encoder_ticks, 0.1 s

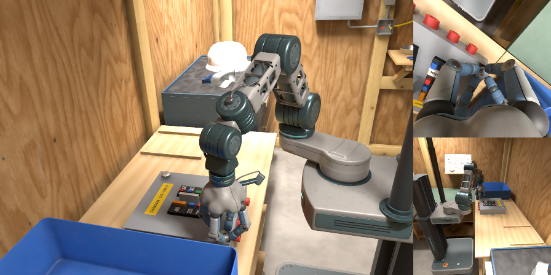R joints 28 -97 30 93 1 57 -11, 360 315 94, 1 0 -100, 18 98 0, 22, tips 0 -20 156, 20 0 157, 0 20 156, -20 0 156. Torso joints 578. Base. Camera 202 931 704, 26 -84 -47, -96 -26 -6
2368,943,2388,3103,2055,2701,1921,22,0,-20,156,20,0,157,0,20,156,-20,0,156,578,0,0,2048

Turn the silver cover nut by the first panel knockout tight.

2363,949,2385,3105,2054,2703,2257,7,0,-8,149,-1,0,144,0,0,145,0,0,145,578,0,0,2048
